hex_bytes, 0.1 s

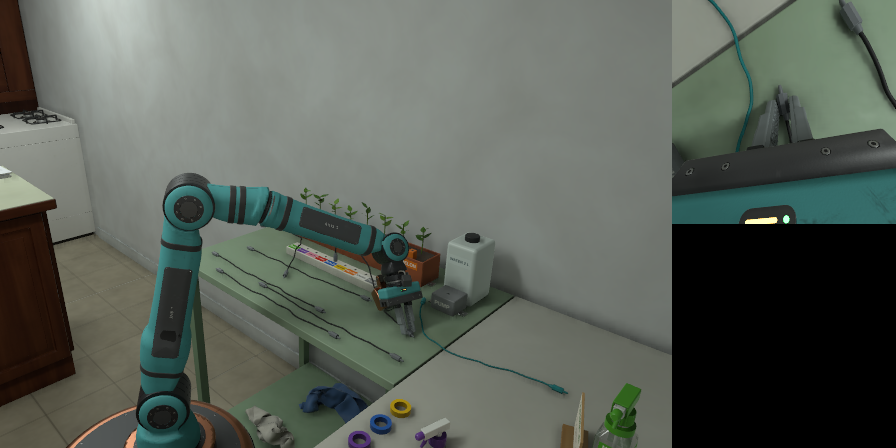R 206 800 1232, 22 87 -45, -89 0 -45, 15. Base. Camera 816, 0 37 93, 100 -1 0

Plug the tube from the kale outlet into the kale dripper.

800800800800800800FF2800800800
